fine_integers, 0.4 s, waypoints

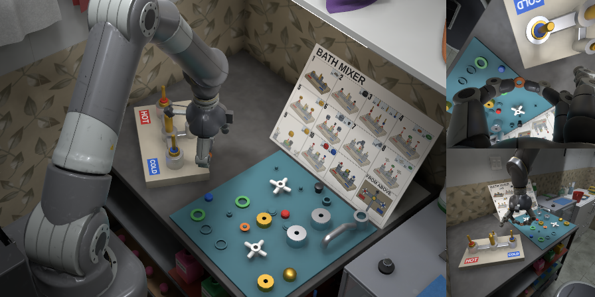R 557 222 111, 0 0 -100, 77 64 0, 16, tips 0 -23 158, 30 109 169, 0 16 160, -30 101 174. Base. Camera -219 -719 1343, 47 53 -71, 75 -66 0
55667,22216,11131,13311,28431,28,1606,0,-2297,15807,3034,10858,16905,0,1639,16025,-3034,10084,17350,0,0,0

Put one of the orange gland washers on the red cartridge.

58508,33747,14099,15000,27678,9,107,0,-1984,15683,3034,10158,17305,0,1120,15787,-3034,10019,17385,-6,1,0
